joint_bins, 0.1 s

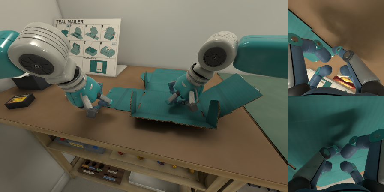R joints 58 24 -66 84 53 -67 23, 507 -25 5, 28 27 -92, 64 66 39, 0, tips 0 9 118, 19 0 91, 0 20 91, -19 0 91. L joints 35 51 -54 125 34 -86 71, 409 233 20, 42 1 -91, -91 -2 -42, 6, tips 0 0 124, 19 0 91, 0 -19 91, -20 0 91. Torso joints 495. Base. Head 13 34. Camera 160 19 258, 81 18 -56, 22 -98 0

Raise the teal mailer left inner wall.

128 128 128 128 128 128 128 85 128 128 128 128 128 128 128 128 128 128 128 128 127 128 128 128 128 129 128 12 128 128 128 128 128 128 128 128 128 128 128 128 128 128 128 128 128 128
